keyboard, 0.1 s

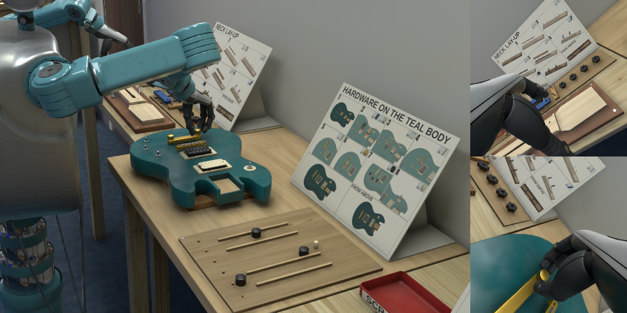R -97 666 1652, 0 100 -1, 72 0 70, 21, tips 15 28 125, 24 64 125, 7 65 125. L -365 564 1927, 0 100 0, -85 0 -53, 96, tips 15 12 123, 21 -106 124, 4 -106 125. Base. Camera 1612, 1 41 91, 100 -1 0

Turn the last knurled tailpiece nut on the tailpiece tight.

R> s1 q8 z2
